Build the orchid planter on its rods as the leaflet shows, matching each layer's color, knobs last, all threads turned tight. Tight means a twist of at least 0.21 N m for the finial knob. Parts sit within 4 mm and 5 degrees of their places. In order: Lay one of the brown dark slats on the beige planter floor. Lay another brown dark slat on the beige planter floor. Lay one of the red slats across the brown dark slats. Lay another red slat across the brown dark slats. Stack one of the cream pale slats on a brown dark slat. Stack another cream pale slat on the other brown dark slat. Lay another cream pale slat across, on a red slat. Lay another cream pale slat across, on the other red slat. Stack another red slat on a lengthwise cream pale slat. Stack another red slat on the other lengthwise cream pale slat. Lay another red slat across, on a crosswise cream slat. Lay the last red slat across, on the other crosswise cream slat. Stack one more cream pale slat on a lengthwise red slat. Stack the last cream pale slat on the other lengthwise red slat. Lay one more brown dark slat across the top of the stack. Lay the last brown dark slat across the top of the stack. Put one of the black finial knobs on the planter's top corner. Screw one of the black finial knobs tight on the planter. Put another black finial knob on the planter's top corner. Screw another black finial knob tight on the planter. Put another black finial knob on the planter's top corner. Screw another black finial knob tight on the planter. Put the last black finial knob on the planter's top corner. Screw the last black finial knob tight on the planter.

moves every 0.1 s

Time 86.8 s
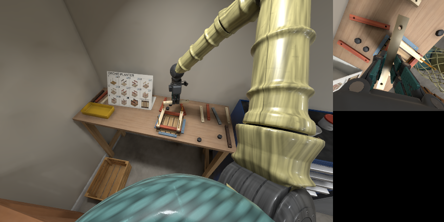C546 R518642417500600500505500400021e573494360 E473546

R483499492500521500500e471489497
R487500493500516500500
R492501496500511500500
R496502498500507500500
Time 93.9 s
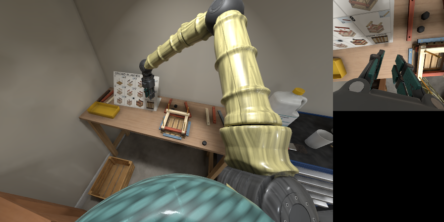C546 R471642434499600500579501439031e549515377 E473546

B547502556
B551503562
R499499499 B554503566
B553503563
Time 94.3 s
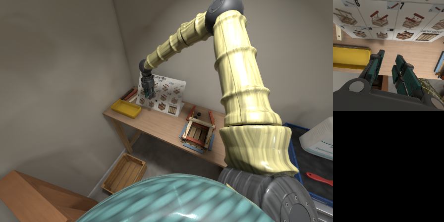C546 R470642434500600500579500439031e549515376 E473546

B549503560
B541502551
B532501538
R503496497 B522501526
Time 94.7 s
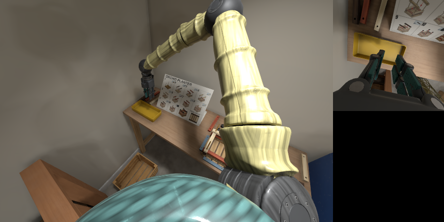C546 R471643434500600500579499439031e550515375 E473546

R503497498 B510501513
R504498498
R504498498
hold
